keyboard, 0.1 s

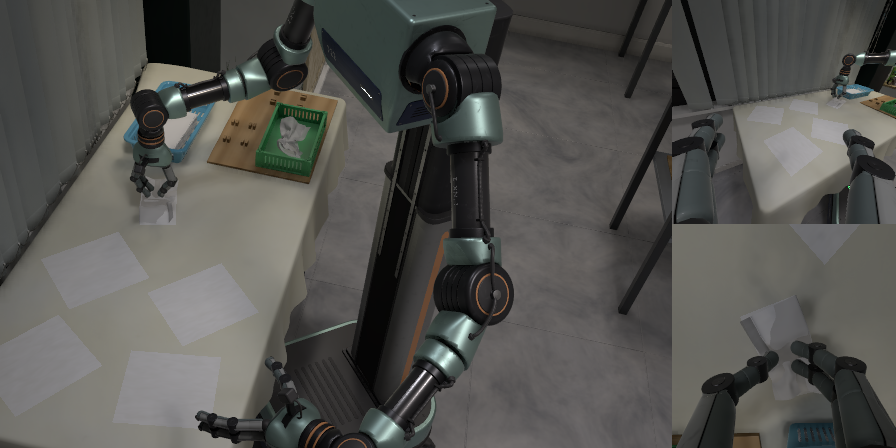R -304 1251 1398, 0 100 0, -98 0 18, 13, tips 0 -14 146, 12 15 146, -12 15 146. L -40 1037 696, -75 23 62, 63 -1 77, 126, tips 0 75 145, 12 -74 147, -12 -74 147. Base. Camera 2064, 7 68 73, 99 -11 0

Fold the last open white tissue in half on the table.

R> d1 f1 w2 e4 x8 index 0 -1 0 middle 0 -1 0
